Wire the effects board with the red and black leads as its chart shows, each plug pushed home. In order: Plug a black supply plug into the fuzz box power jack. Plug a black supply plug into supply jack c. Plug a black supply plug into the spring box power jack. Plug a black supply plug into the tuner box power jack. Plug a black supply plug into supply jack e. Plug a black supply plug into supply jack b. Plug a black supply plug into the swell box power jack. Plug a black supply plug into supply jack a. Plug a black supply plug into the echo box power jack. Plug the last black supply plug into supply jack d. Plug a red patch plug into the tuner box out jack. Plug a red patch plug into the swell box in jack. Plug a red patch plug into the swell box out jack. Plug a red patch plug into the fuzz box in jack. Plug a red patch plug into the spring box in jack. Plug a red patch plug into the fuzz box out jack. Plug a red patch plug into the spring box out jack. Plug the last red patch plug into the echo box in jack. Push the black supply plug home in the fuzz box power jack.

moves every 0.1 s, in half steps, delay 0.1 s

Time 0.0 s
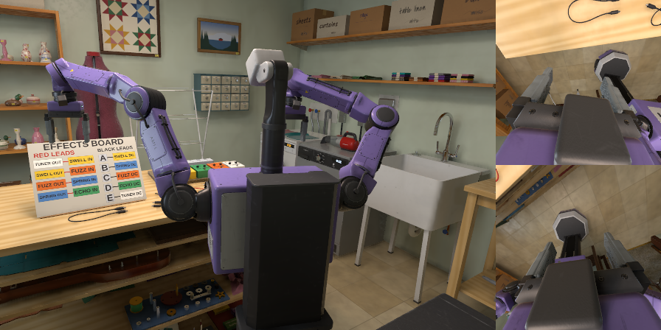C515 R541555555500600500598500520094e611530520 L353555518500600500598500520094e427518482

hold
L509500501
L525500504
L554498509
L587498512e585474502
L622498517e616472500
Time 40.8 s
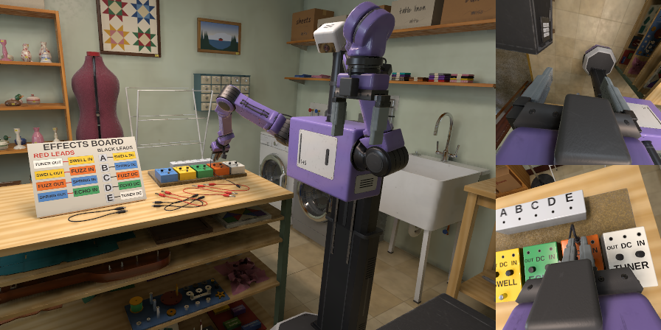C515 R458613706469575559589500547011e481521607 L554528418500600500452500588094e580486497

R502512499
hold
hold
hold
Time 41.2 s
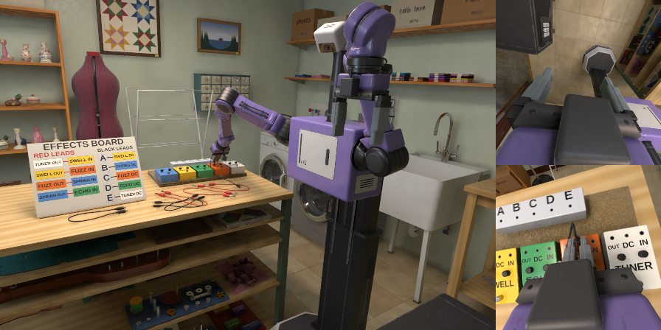C515 R458615706468574559588500547011e480523607 L554528418500600500452500588094e580486497

R500504500499506498500
R500504500500510500500
R498512501500504500500
R499520503500494500500
R499524503497482499500
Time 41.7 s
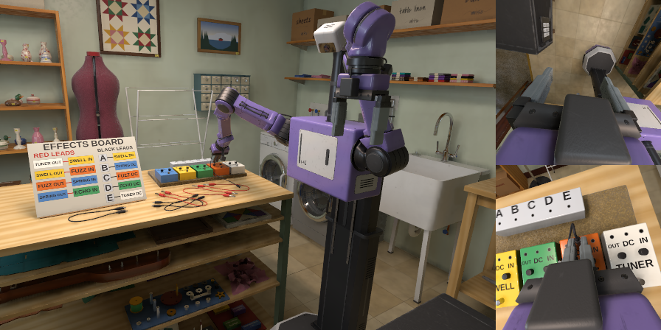C515 R458615706471574561590500543011e480523606 L554528418500600500452500588094e580486497

R499524504497480499500
R499524504497492497500
R499520504497508497500
R501504502
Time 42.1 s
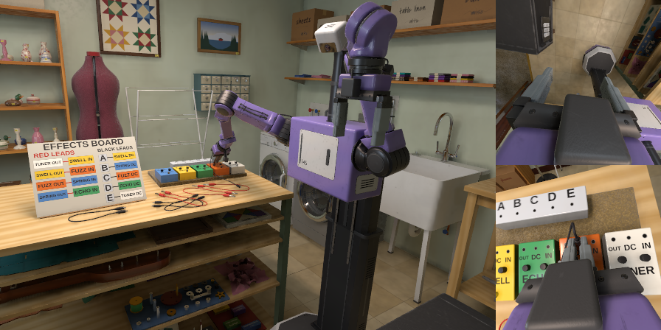C515 R458617706465573558586500552011e478526607 L555528418500600500452500588094e580486497

R500496500497508499500
R500494500
hold
hold
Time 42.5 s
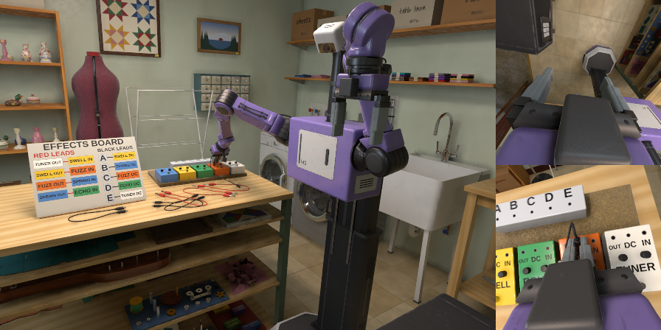C515 R458617706469575559588500547011e479525606 L554528419500600500452500588094e580486497

hold
hold
hold
R502494499500500500510
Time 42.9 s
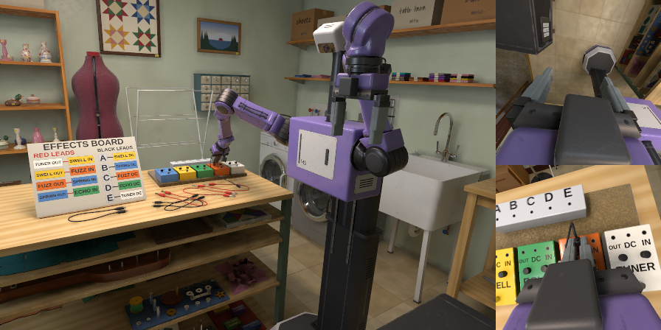C515 R458617706469575559588500547011e479524607 L554528419500600500452500588094e580486497

hold
hold
hold
R501496497
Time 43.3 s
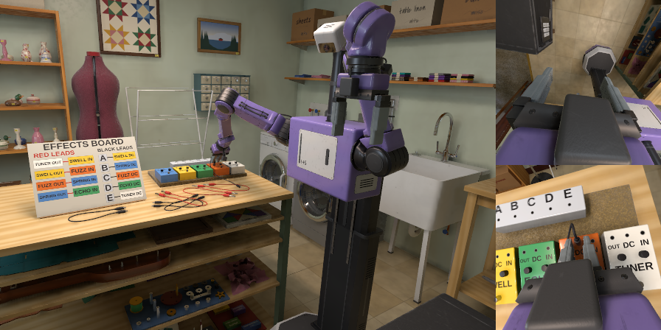C515 R459616706469575559588500547021e479524607 L554528418500600500452500588094e580486497

R504490492
R509476482
R517460469
R521442457492500496500
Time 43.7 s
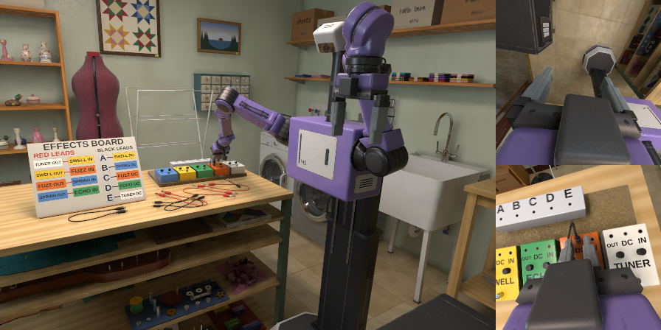C515 R459613704469575559588500547021e480522605 L554528419500600500452500588094e580486497

R526428447485500493500
R529426443473500488500
R535434443462502481500
R542452443451502475504
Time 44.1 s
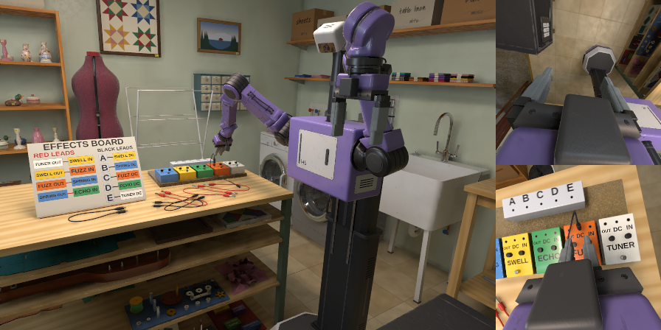C515 R463602695472581551588501547021e488508601 L554528418500600500452500588094e580486497

R547474439443504469500
R550490438438506467500
R552498437435506465500e497508533
R555504439433506466505
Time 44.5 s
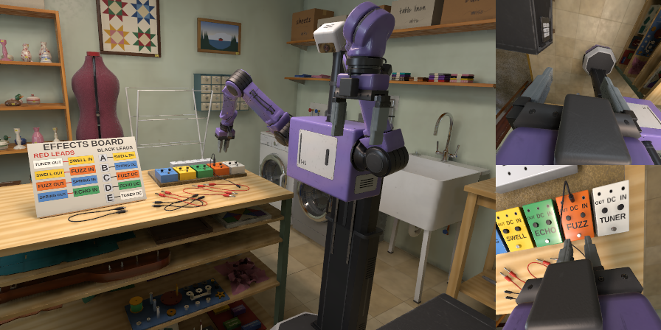C515 R471597685487597522589501546025e491505599 L554528418500600500452500588094e580486497

R550510438433504466500
R549524439434504468500
R545540440432504469500
R544558443432504469500e501542601
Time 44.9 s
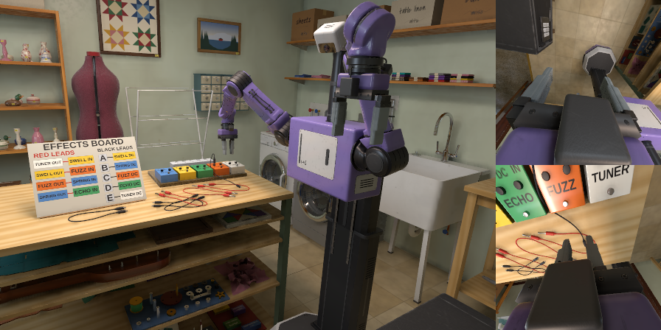C515 R480599674507599485590500543030e492506608 L554528418500600500452500588094e580486497

R540572446433504470500e499560608
R539578448435504472500e501574608
R535574454441504476500
R529562460450504479500
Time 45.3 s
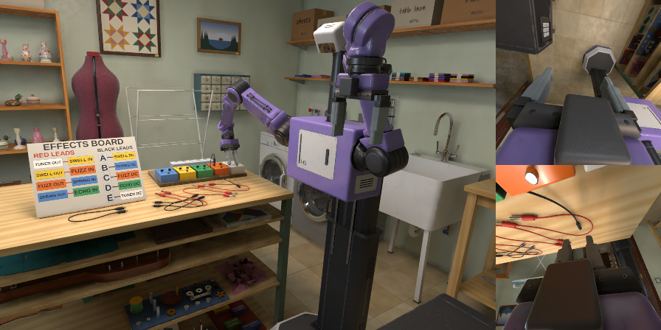C515 R487611665523583449591500541030e492514626 L554528418500600500452500588094e580486497

R522546471463502485500
R514530480476502491500
hold
hold
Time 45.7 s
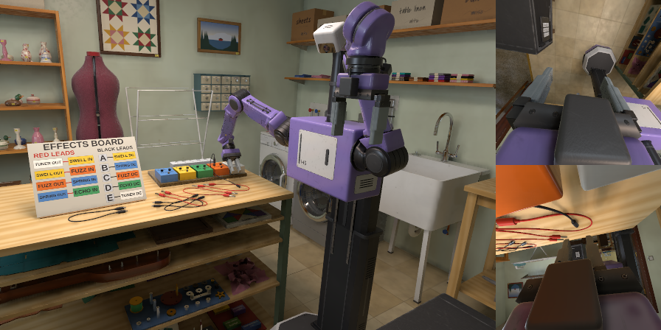C515 R490619661529568432592500539030e493525638 L554528419500600500452500588094e580486497

hold
hold
hold
R501504496499498498497
R502510489499494498500
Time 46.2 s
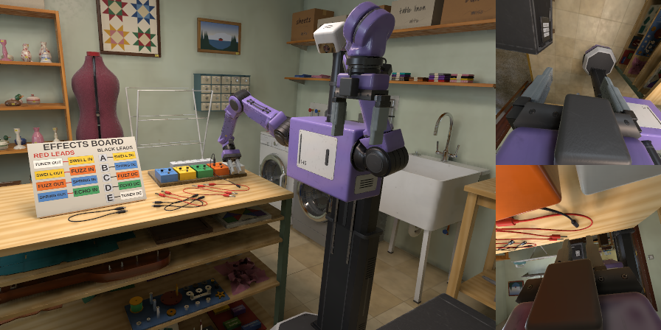C515 R490619660529567432592500539030e493525639 L554528418500600500452500588094e580486497

R506520475500488500500
R508528463500482500500
R512534456500480500500
R514538455500480500500
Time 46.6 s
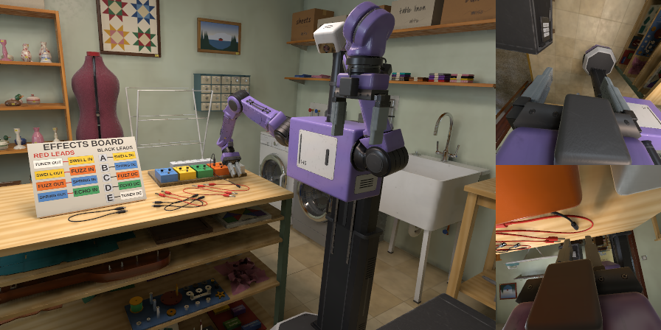C515 R491623656534567434589500546027e492526638 L554528418500600500452500588094e580486497

R510538463500484500500
R510534473500490500500
R505524483500494500500
R506516492
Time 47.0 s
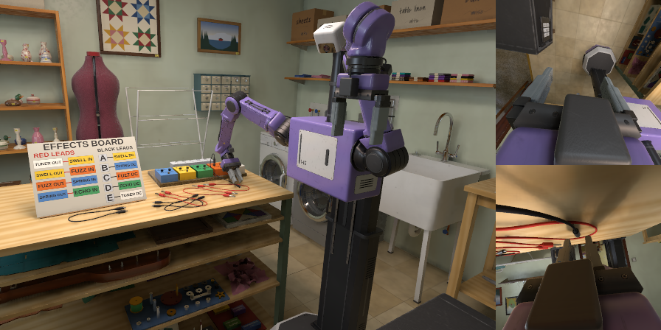C515 R493629650540566437585500553027e490527635 L554528418500600500452500588094e580486497

hold
hold
hold
R500502500500500500485
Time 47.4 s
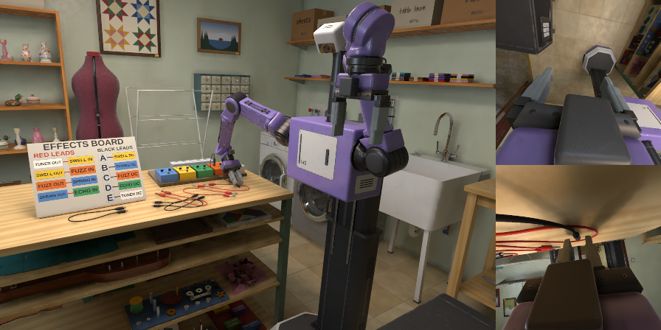C515 R494631649540567437584500554027e489528635 L554528418500600500452500588094e580486497

R500504500
R500512500
R500518500
R500516500
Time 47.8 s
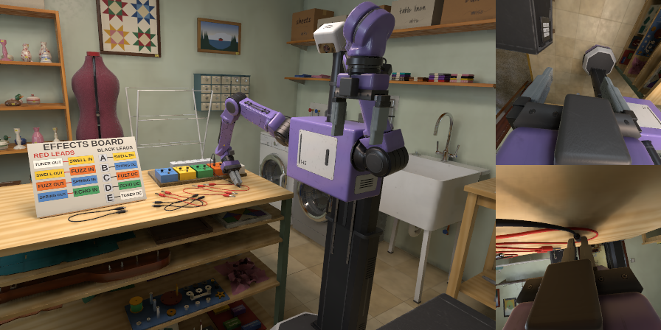C515 R494632649540566437584500554012e489528635 L554528418500600500452500588094e580486497

R500510500500500500497
R500504500501500502503
R500504500501500502494
R500502500500500500494
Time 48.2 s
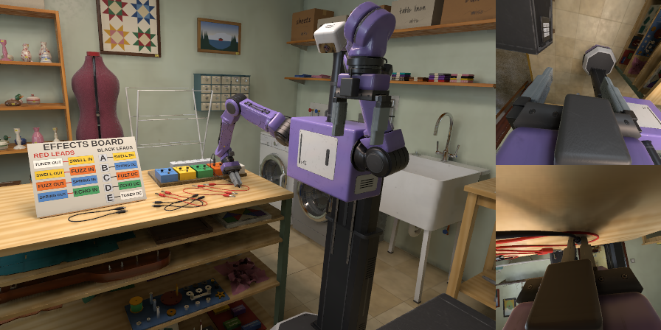C515 R493633649540567437584500554014e489530636 L554528418500600500452500588094e580486497

R500500500500502500489
R500492500
R501478502
R499456503503500501500
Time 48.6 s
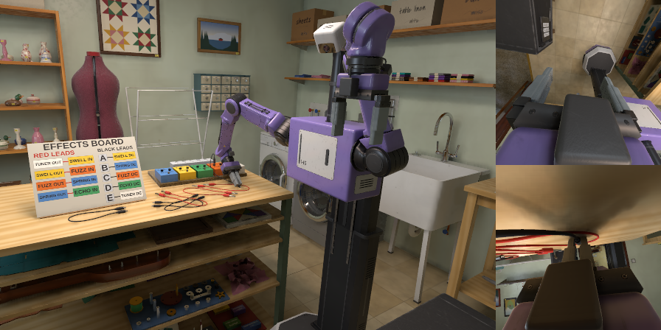C515 R494632649540567437584500554011e489529636 L554528419500600500452500588094e580486497

R496436501504502501500
R486424507510506505500
R472418516518514511500
R455422528533522516500e509430440
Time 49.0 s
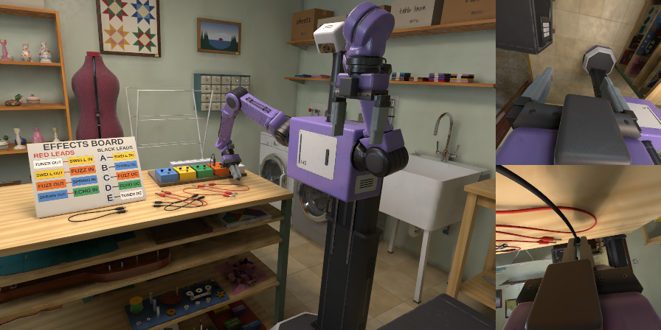C515 R492622650537570439585500552011e490522632 L554528418500600500452500588094e580486497

R440430540545530520500e509432429
R430436548555534523500e506438420
R425440553559536524500e506448413
R424438556562538521500
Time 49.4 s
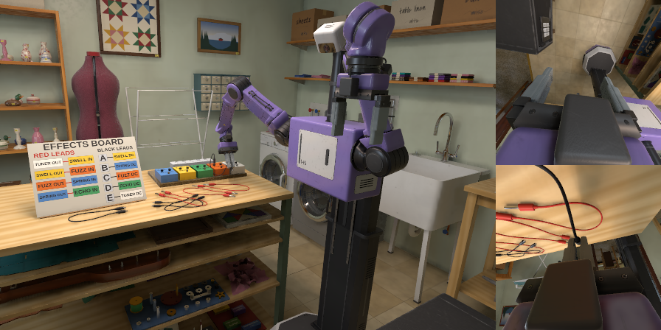C515 R482610657518588455593499536011e492510621 L554528418500600500452500588094e580486497

R425438558565538516500
R425438560565536511500
R426440562567532509500
R424448569564522507500
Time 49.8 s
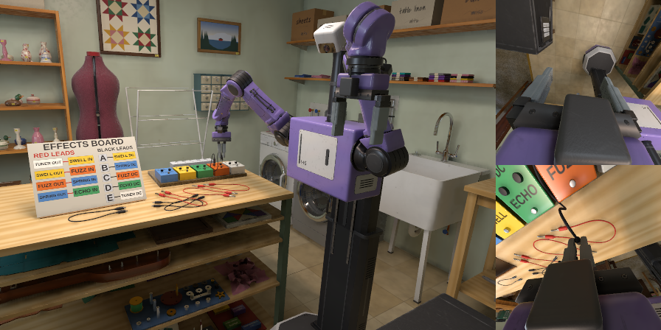C515 R469599666503599489599499515011e492505605 L554528418500600500452500588094e580486497

R421458576564508507500e463542430
R416474588562488508500e459552455
R411488598562470508500e460556476
R405498605561458511500e466550501
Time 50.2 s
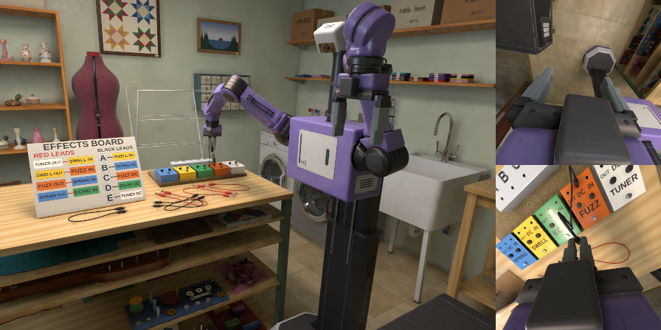C515 R455592679497597525599500511011e487510592 L554528418500600500452500588094e580486497

R404502607558454514500e474542522
R408508602552456516500
R418514594545460514500
R433528581534470512500
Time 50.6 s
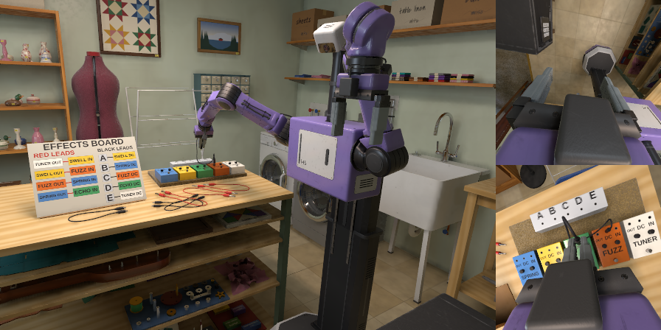C515 R438593696480583552593500536011e482518595 L554528418500600500452500588094e580486497

R448538571522480509500
R462546555
R473546545505494502500
R483538531
